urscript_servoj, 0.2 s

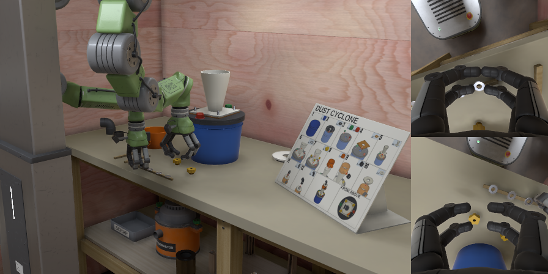R joints -27 -24 57 59 37 -112 -46, 401 -33 73, 0 0 -100, -34 94 0, 24, tips 18 -20 131, 18 20 131, -18 20 130, -18 -20 131. L joints -13 -40 56 63 29 -95 -68, 344 136 5, 0 0 -100, 35 94 0, 0, tips 18 9 128, 18 -5 126, -18 -15 130, -18 15 130. Torso joints 819. Base. Camera -667 -1256 594, 67 69 -27, 72 -70 0
servoj([-0.4712, -0.4140, 0.9864, 1.0355, 0.6463, -1.9626, -0.8007]) # right
rq_move(206) # right
set_thumb([0.018, -0.020, 0.131]) # right
set_index([0.018, 0.020, 0.131]) # right
set_middle([-0.018, 0.020, 0.130]) # right
set_ring([-0.018, -0.020, 0.131]) # right
servoj([-0.2297, -0.6926, 0.9852, 1.1022, 0.5037, -1.6660, -1.1936]) # left
rq_move(255) # left
set_thumb([0.018, 0.009, 0.128]) # left
set_index([0.018, -0.005, 0.126]) # left
set_middle([-0.018, -0.015, 0.130]) # left
set_ring([-0.018, 0.015, 0.130]) # left
set_torso([0.819])
set_base([0.000, 0.000, 0.0000])

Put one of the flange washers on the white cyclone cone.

set_middle([-0.018, 0.020, 0.131]) # right
servoj([-0.2291, -0.6897, 0.9831, 1.0983, 0.5047, -1.6660, -1.1938]) # left
rq_move(233) # left
set_thumb([0.018, 0.014, 0.131]) # left
set_index([0.018, -0.014, 0.131]) # left
set_middle([-0.018, -0.012, 0.131]) # left
set_ring([-0.018, 0.012, 0.131]) # left
set_base([0.000, 0.000, -0.0001])
